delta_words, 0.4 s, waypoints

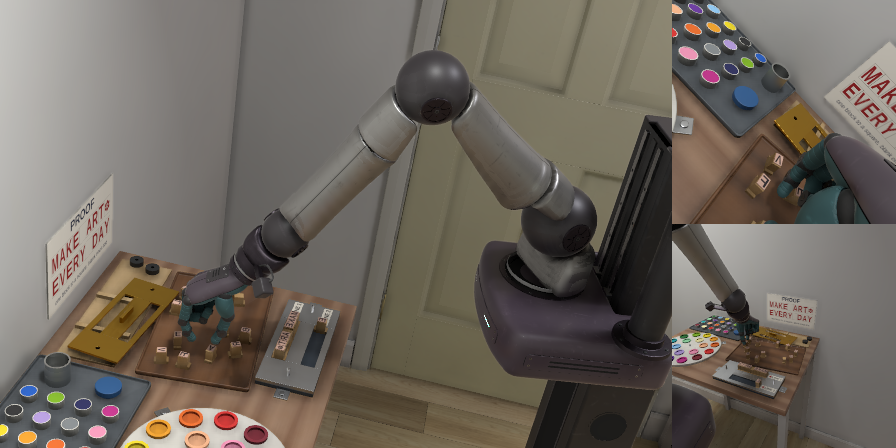R -86 945 1192, 0 100 0, -100 0 -2, 12, tips 15 27 124, 15 66 125, 6 43 74, -10 40 66, -21 38 59. Base. Camera 1005, 7 51 86, 99 -14 0

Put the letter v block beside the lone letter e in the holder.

R left 65 down 9 near 9 ccw 6 close 1t500500500i500500500m500500501r500500500l500500499 B500500500
